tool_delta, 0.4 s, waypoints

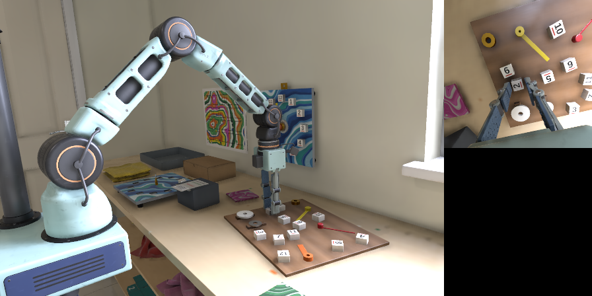R 131 365 931, 0 100 -1, 36 -1 -93, 37. Base. Camera 404, -1 18 98, 100 7 0

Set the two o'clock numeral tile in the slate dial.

R500500501501500499463 B500500500
